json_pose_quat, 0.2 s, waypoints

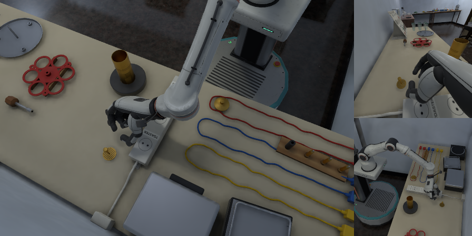R 859 -111 80, 58 -14 -80, -24 -97 0, 12, tips 24 43 154, 25 91 157, 9 62 105, -14 57 94, -30 56 84. Camera 986 249 859, -33 -27 -90, -56 83 -4
{"arm": {"position": [0.859, -0.111, 0.080], "rotation": [0.039, 0.942, -0.113, 0.314], "gripper": 0.012, "thumb": [0.024, 0.043, 0.154], "index": [0.025, 0.091, 0.157], "middle": [0.009, 0.062, 0.105], "ring": [-0.014, 0.057, 0.094], "little": [-0.030, 0.056, 0.084]}}

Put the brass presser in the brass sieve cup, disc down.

{"arm": {"position": [0.879, -0.118, 0.070], "index": [0.025, 0.090, 0.157], "middle": [0.009, 0.062, 0.106], "ring": [-0.014, 0.058, 0.094], "little": [-0.029, 0.056, 0.084]}}
